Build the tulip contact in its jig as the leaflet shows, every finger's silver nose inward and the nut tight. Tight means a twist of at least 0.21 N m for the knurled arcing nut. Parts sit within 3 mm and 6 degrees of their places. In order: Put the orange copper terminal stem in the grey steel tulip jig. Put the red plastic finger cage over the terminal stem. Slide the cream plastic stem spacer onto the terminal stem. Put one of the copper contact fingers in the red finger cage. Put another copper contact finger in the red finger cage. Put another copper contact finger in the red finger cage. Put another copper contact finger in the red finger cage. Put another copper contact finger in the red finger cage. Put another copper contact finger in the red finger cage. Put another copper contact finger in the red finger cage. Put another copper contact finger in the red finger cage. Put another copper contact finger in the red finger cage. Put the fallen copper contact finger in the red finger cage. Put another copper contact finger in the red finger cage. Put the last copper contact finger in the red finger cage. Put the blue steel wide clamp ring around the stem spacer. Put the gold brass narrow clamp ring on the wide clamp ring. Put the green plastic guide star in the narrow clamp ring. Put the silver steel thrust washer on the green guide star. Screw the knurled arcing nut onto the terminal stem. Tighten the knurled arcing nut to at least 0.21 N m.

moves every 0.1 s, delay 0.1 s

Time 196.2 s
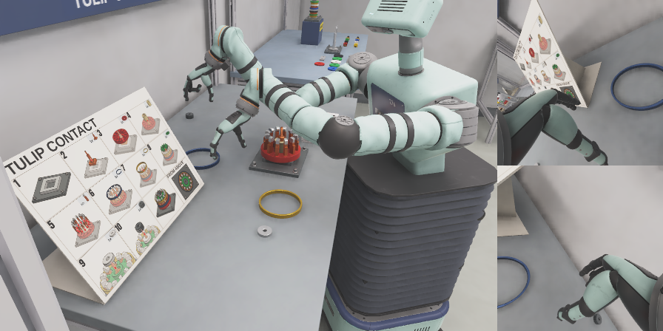C531 R461600521500600500400500508043t513501605i513577605m505537563e535609529 L486619471501600501584499555081t513510603i517411604m503420605e549585423

L501499500i496500500m502543464
Lm502525466
hold
hold
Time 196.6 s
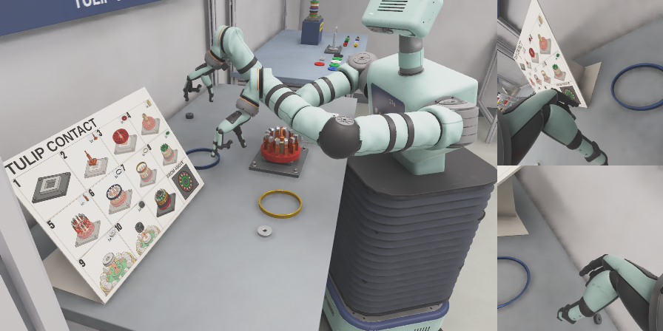C531 R461600521500600501400500508043t513501605i513577605m505537563e535609529 L486619471501600501584499555061t513511603i513412604m505463567e549585423

Lm500501495
hold
Re493502517
R501498500e488503531
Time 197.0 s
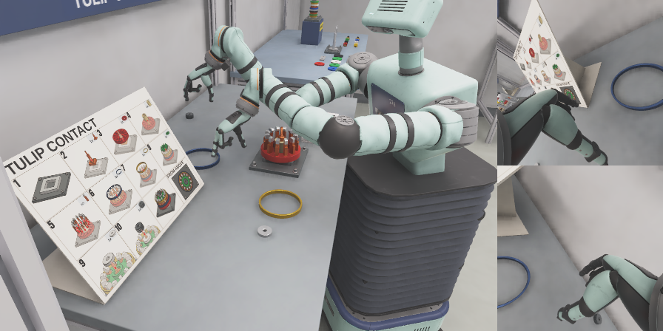C531 R461600521500600501400500508043t513501605i513577605m505537563e534609532 L486619471501600501584499555060t513511603i513412604m505463563e549585423

R501499501499500500500e487500536
Re488497538
Re488492540
R502499500e488487541
